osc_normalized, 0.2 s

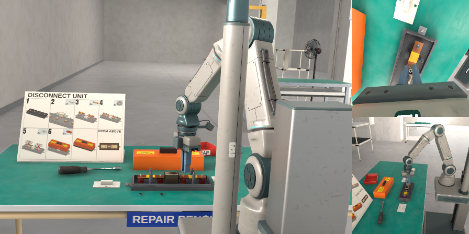R 438 164 913, 0 0 -100, -92 -38 0, 9. Base. Camera -860 358 1339, 98 -12 -18, -11 -99 4

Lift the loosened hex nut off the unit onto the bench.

[-0.070, 0.008, 0.097, 0.001, 0.000, -0.387, 1.00, 0.000, 0.000, 0.000]
